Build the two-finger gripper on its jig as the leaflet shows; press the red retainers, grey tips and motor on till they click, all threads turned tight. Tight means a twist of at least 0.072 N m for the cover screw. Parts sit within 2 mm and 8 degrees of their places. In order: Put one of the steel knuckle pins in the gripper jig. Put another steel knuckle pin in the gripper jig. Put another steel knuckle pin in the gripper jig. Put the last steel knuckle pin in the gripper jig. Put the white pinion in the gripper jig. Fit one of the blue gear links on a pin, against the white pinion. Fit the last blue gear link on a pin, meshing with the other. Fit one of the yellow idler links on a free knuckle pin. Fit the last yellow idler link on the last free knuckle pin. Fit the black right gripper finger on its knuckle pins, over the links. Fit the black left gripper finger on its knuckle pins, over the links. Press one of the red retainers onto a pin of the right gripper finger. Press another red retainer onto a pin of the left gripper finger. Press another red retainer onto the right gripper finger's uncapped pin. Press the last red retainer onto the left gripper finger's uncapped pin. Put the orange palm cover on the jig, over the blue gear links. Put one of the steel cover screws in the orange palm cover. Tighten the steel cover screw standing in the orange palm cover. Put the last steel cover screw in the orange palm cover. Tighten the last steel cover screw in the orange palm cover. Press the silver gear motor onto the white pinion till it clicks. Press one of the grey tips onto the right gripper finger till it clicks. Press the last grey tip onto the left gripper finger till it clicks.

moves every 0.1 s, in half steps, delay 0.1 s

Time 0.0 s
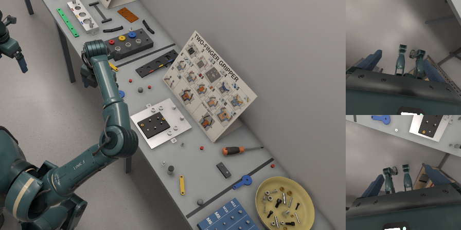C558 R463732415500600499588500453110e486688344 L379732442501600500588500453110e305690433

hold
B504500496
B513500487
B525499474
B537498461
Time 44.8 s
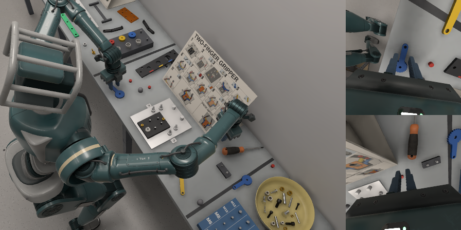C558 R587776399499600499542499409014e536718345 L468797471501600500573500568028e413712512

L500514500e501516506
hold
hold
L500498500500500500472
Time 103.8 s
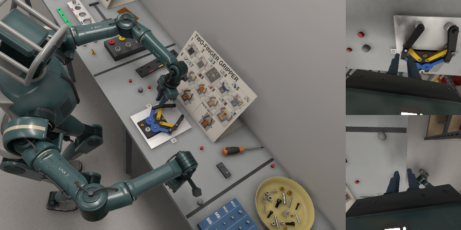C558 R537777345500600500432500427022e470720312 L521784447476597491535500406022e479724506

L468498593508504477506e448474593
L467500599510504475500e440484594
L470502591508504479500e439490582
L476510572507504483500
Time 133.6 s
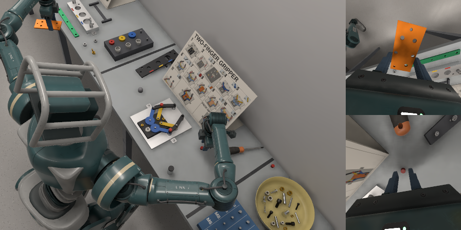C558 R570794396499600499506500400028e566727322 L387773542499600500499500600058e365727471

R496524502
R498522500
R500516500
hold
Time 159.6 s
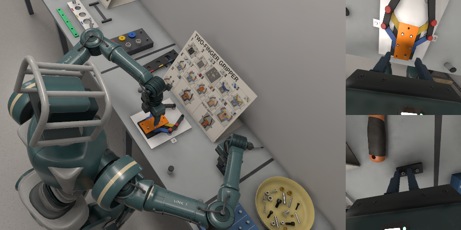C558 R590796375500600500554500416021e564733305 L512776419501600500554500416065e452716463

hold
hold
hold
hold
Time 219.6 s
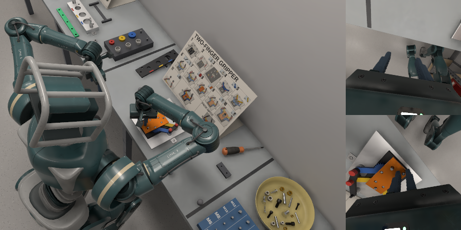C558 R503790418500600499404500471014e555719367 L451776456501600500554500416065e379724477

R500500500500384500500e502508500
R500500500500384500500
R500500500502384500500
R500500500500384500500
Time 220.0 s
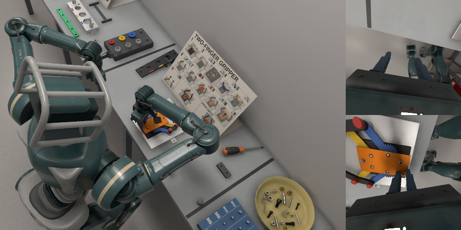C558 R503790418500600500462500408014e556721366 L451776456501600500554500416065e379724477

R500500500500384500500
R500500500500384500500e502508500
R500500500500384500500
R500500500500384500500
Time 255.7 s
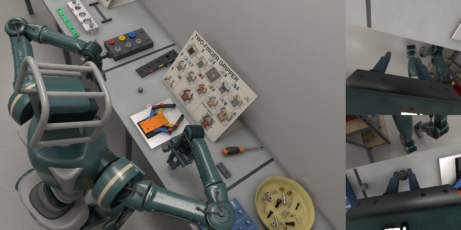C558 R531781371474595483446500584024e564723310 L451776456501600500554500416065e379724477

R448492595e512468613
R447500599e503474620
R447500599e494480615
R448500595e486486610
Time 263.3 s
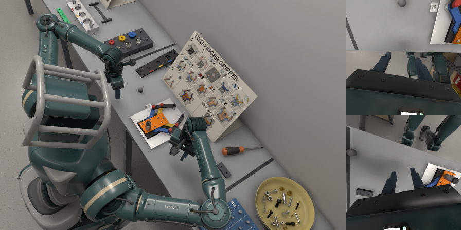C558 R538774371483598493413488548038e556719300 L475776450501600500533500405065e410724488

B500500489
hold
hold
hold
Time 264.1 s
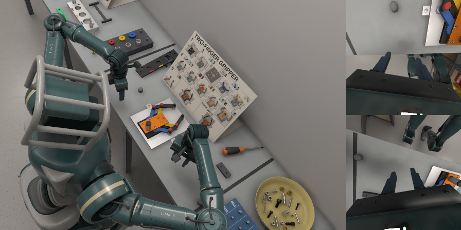C558 R541776366484599494409488541038e554721294 L476776449501600500531500405065e412724488

R548532433509442493500
R555536425509432491500
R559538420509428491500
R557538422507430491500
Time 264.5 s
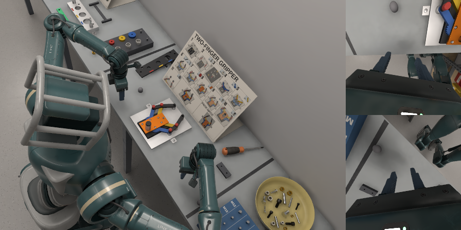C558 R553783350492600496401492492038e548729278 L477776449501600500531500405065e412724488

R552534429505436491500
R543528442505446491500
R534522455503456492500
R523516470501470494500
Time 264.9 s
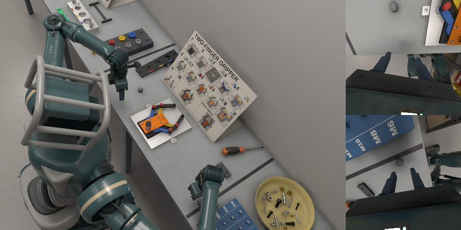C558 R562790337499600499412498452038e540733266 L477776449501600500531500405065e412724488

R514510483500482496500
R507504491
hold
hold
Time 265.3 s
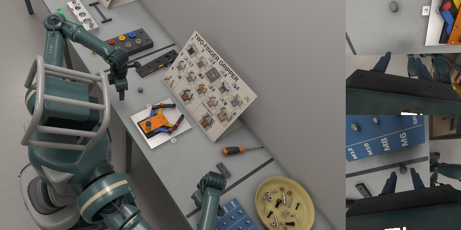C558 R564791335501600499416500446038e539734264 L477776449501600500531500405065e412724488

hold
hold
R499510506502500502500
R497522508502500504500
R499528506
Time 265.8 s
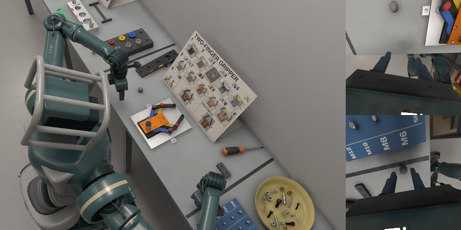C558 R564793336499600500416499446038e539734265 L477776449501600500531500405065e412724488

R500528502
R498524500
R500520500
R500510500
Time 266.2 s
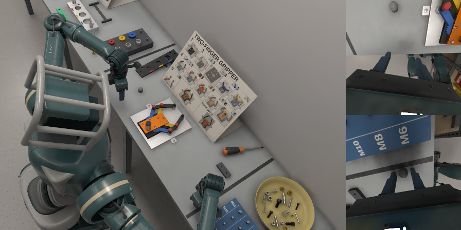C558 R564799336499600500416499446038e540735265 L477776449501600500531500405065e412724488

hold
hold
R500500500500500500462
hold
hold
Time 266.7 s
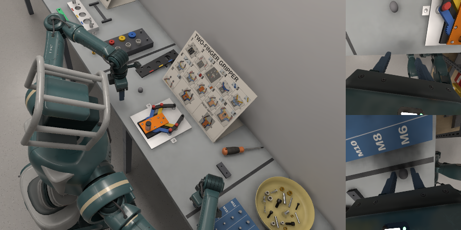C558 R564799336499600500416499446034e540735265 L477776449501600500531500405065e412724488

hold
hold
hold
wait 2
R500482500e498490500
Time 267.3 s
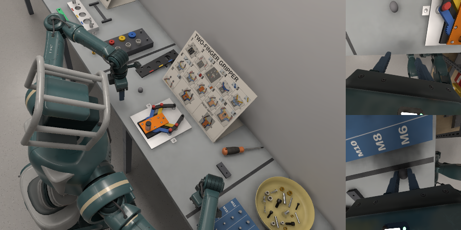C558 R564799336499600500416499446022e540735265 L477776449501600500531500405065e412724488

R500464500
R500452502
R499448508
R493448537
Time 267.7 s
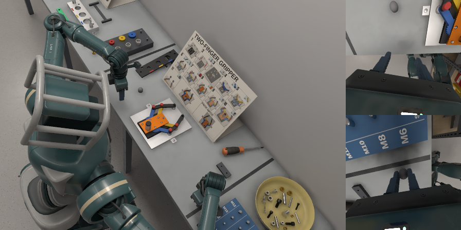C558 R564791336499600500416499446022e540733266 L477776449501600500531500405065e412724488

R488458569
R485476598e551470578
R482492614502500500500
R481498618
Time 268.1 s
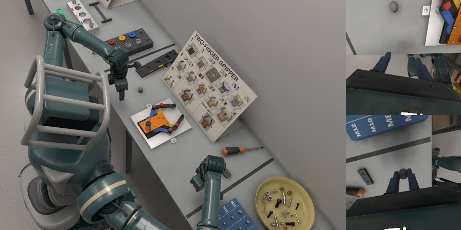C558 R561784353499600499416499446022e550727282 L477777449501600500531500405065e412724488

R481500620
R481502620
R481500620
R481500618e511490618
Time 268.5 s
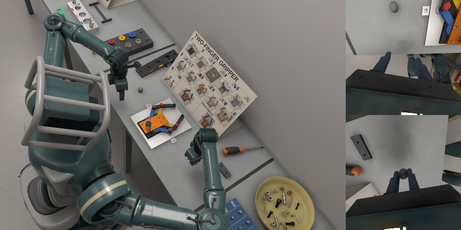C558 R556784383499600500416499446022e557725308 L477776449501600500531500405065e412724488

R481500620e501490616
R483500620
R483500618
R482500614
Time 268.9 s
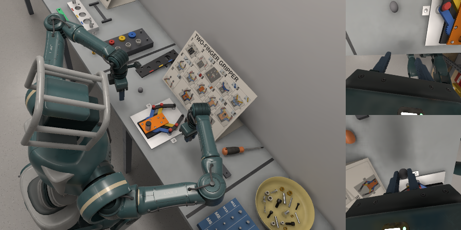C558 R552784406499600500416499446022e555724334 L477776449501600500531500405065e412724488

R484500608
R488500591
R490502571
R496508545
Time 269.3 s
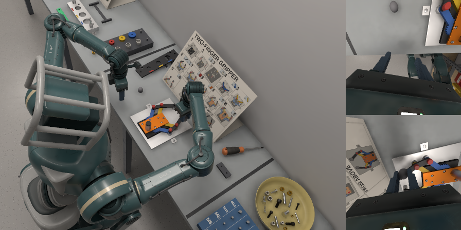C558 R548784430499600500416499446022e548726354 L477776449501600500531500405065e412724488

R500512522
R503510508
R500504502500498500500
hold
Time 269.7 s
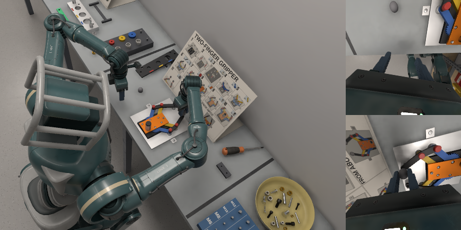C558 R548785433499600500416499445022e546727357 L477776449501600500531500405065e412724488

hold
R502500498
hold
hold
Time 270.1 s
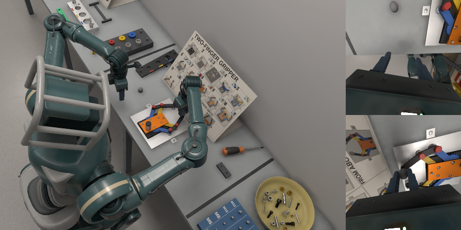C558 R548785433499600500417499445022e546727357 L477776449501600500531500405065e412724488

hold
R500502500
R500506498
R500510498498500500500
R502510500
R500510500
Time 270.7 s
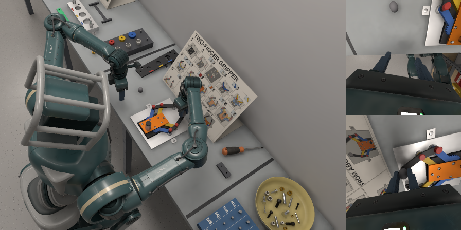C558 R548787432499600499417499445022e546728358 L477776449501600500531500405065e412724488

R500508500
R500506500
R500506500
hold
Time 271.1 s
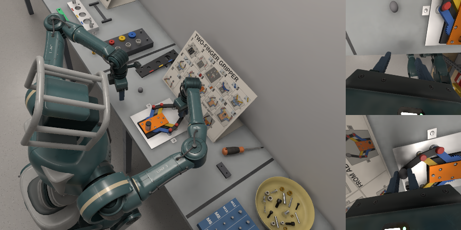C558 R548788432499600499417499445022e546729358 L477776449501600500531500405065e412724488

hold
R500508500
R500512500
R500514500
R500516500
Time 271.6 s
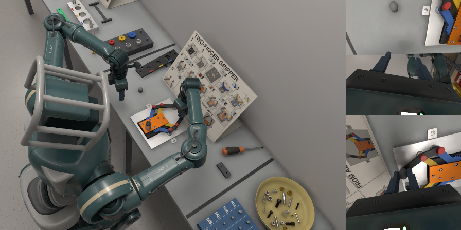C558 R548789432499600500417499445022e546729358 L476776449501600500531500405065e412724488

R500520500
R500522498
hold
hold
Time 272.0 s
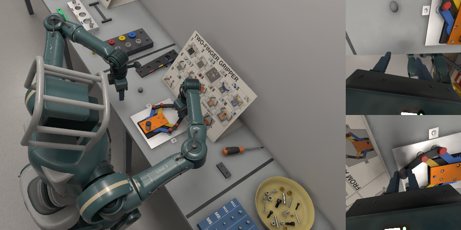C558 R548790432499600500417499445022e546730357 L476776449501600500531500405065e412724488

R500510500
R500508500
R500506500
R500504500500500500512
hold
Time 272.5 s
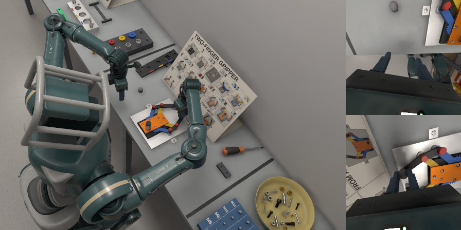C558 R548790432499600499417499445028e546730358 L477776449501600500531500405065e412724488

hold
hold
R500498500
hold
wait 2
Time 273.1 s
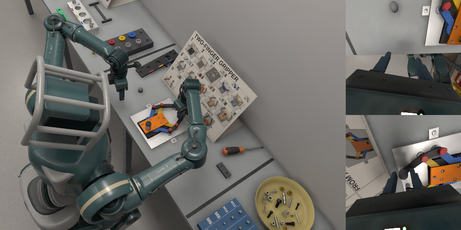C558 R548790432499600499417499445034e546730358 L477776449501600500531500405065e412724488

R500488500 L511508511500500500472
R500474500 L526518526
R500464500 L544530542
R500458498 L559538557
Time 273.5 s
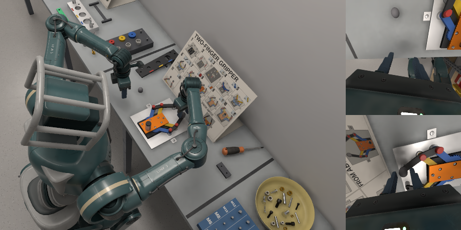C558 R548785432499600500417499445034e546727357 L482780455501600500531500405043e415726489

R500460500 L564540562
R500466500 L562538559e536506501
R500474500 L551534550
R500482500 L540526541
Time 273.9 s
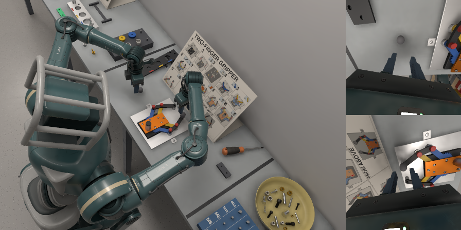C558 R548777432499600500417499445034e546723357 L496789468500600500531500405037e423728489

L529518528
R500498500 L518510516
L509504507
hold
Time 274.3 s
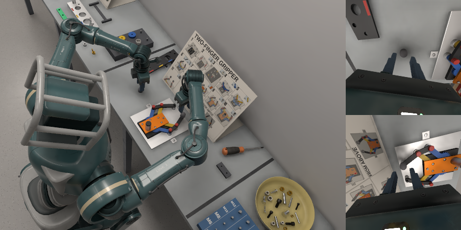C558 R548776432499600499417499445034e545723357 L499791471500600500531500405037e426729489

R500500500
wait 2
L500512500
L500524500
L500530500
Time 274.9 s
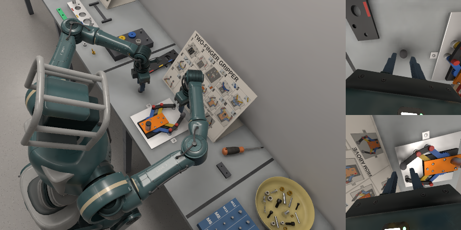C558 R548776432499600499417499445034e546723357 L499794471501600500531500405037e426730489

L500530500
L500524500
L500518498
L500510500
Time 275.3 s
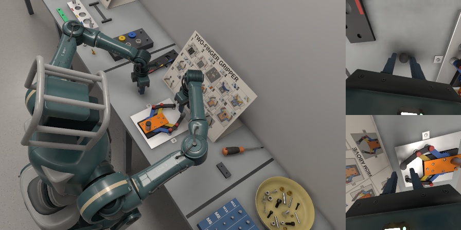C558 R548776432499600499417499445034e545723357 L499799471501600500531500405037e427732489

hold
hold
L500500500500500500463
hold
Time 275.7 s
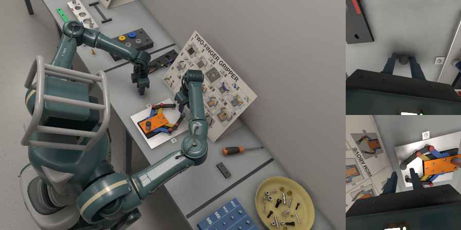C558 R548776432499600499417499445034e545723357 L499800471501600500531500405033e427732489

hold
hold
hold
hold
R496500478 L500482500
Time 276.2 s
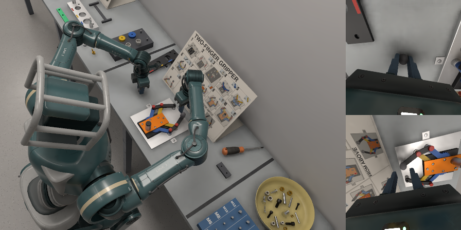C558 R548777432499600499417499445034e545723357 L499800471501600500531500405022e427732489

R493500450 L500464500
R491498419 L502448498
R484500393e539486400 L507444493
R483500379 L534448479e535474493
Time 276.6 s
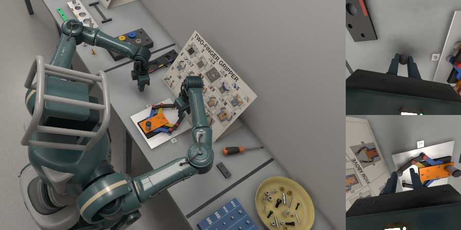C558 R546776419500600500417499445034e553721341 L499791471501600500531500405022e427729489

R483500377 L565460460500500502500e575472483
R483500379 L587478446e600480473
R485500383 L599494439e607492464
R487500401 L603500436e604498456
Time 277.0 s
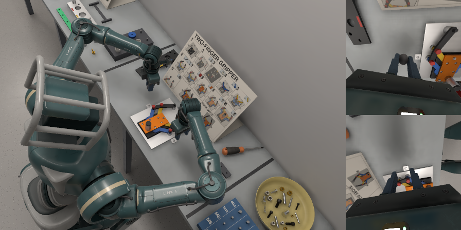C558 R542776392500600500417500445034e557720315 L515784462499600500531501405022e447725483

R489502421 L599502439e600500449
R493500446 L584502448
R495500468 L567502460
R497500486 L542508476
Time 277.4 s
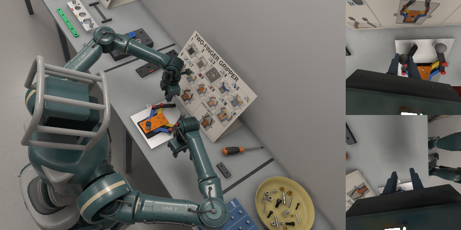C558 R541776377499600500417499445034e556721303 L535784450499600500531501405022e466725472

L521512488
L508510495
hold
L500500500
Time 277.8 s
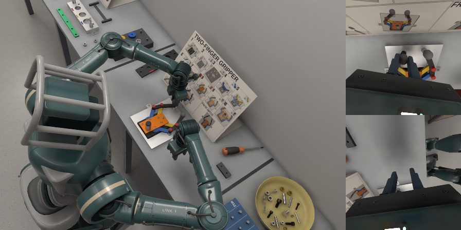C558 R540777376499600499417499445034e556721303 L539786447500600500531500405022e468726471

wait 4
L500502500
L502506502
L502510502
L500510500
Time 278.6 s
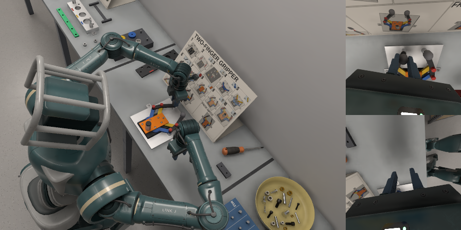C558 R540777376499600499417499445034e556721303 L539787447500600500531500405022e468727470

L500510500
L500508500
L500508500
hold
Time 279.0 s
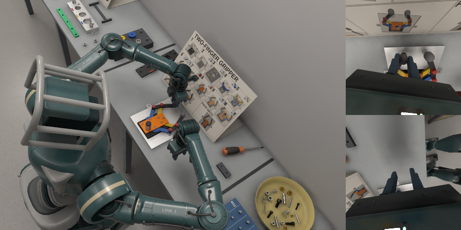C558 R540776376499600499417499445034e556721303 L539788447500600501531500405022e468727471

hold
hold
L500508500
L500512500
L500514500
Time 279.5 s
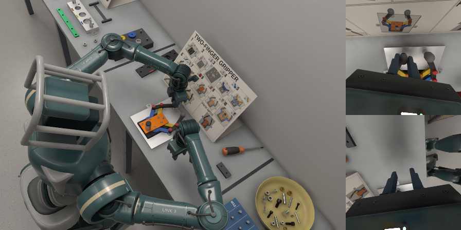C558 R540776376499600499417499445034e556721303 L539789447500600501531500405022e468728471

R500500500 L500516500
L500520500
L500522500
hold
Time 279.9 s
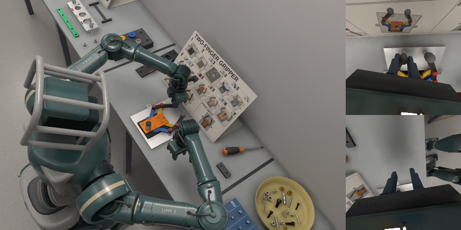C558 R540776376499600499417499445034e556721303 L539790447500600501531500405022e468728471

hold
R502500500 L500510500
L500508500
L500506500
L500504500500500500512
hold
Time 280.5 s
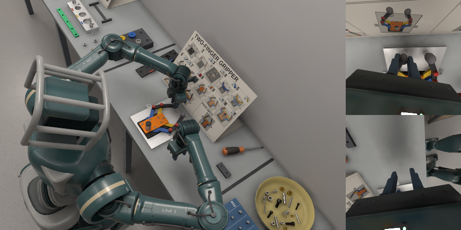C558 R540776376499600499417499445034e556721302 L539790447500600501531500405022e468728471

hold
L500498500
hold
hold
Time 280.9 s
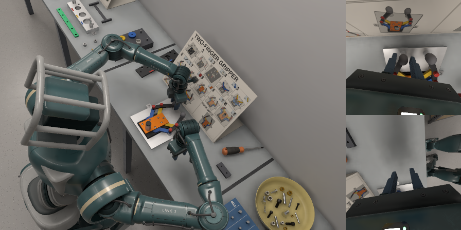C558 R540776376499600499417499445034e556721302 L539791447500600501531500405034e468728471

L500500500
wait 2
L500488500
L500474500
L500462500
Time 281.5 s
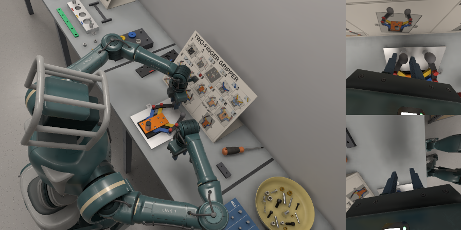C558 R540776376499600499417499445034e556721302 L539788447500600501531500405034e468727471

L496460502
L483460512
L464462523500500500516
L438462544
